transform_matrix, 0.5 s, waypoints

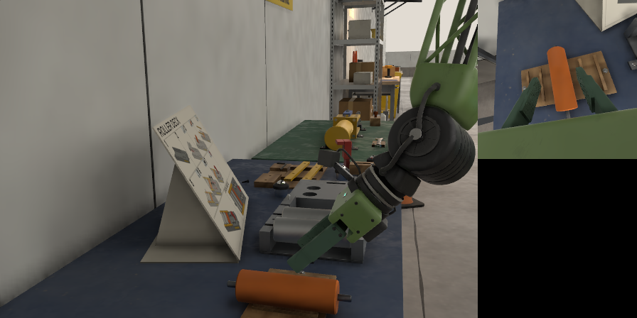R 942 87 95, 55 -47 -69, -65 -76 0, 66. Base. Camera 1278 673 384, -37 -90 -21, -92 39 -3
matrix: 0.529 -0.648 0.547 0.942 -0.450 -0.762 -0.466 0.087 0.719 0.000 -0.695 0.095; gripper: 0.066
base: 0.000 0.000 0.000

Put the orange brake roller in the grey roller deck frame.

matrix: 0.526 -0.651 0.547 0.960 -0.449 -0.759 -0.472 0.071 0.722 0.002 -0.692 0.057
